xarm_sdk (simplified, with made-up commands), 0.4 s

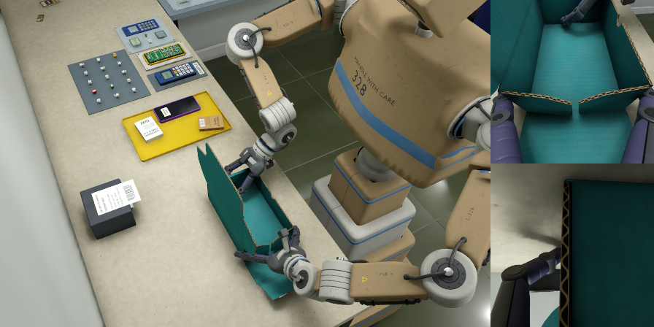R 451 -108 17, 72 6 -69, -5 100 3, 6, tips 0 -16 146, 0 6 143. L 434 99 40, 1 -82 -57, -100 -1 0, 126, tips 0 84 141, 0 -82 144. Base. Camera 747 568 1053, -29 -56 -78, -90 44 2
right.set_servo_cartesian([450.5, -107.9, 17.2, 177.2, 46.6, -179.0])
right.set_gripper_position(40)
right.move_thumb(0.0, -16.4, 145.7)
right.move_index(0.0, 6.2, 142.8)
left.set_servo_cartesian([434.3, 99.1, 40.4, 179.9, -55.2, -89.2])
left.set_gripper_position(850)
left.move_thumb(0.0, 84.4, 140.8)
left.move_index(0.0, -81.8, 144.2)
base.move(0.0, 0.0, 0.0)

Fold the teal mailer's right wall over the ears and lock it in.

right.set_servo_cartesian([450.0, -105.7, 23.1, 176.5, 44.2, -179.6])
right.set_gripper_position(138)
right.move_thumb(0.0, -24.7, 145.3)
right.move_index(0.0, 15.7, 144.0)
left.set_servo_cartesian([434.2, 97.2, 40.2, 180.0, -55.2, -89.6])
left.set_gripper_position(849)
left.move_thumb(0.0, 94.3, 133.0)
left.move_index(0.0, -93.2, 135.7)
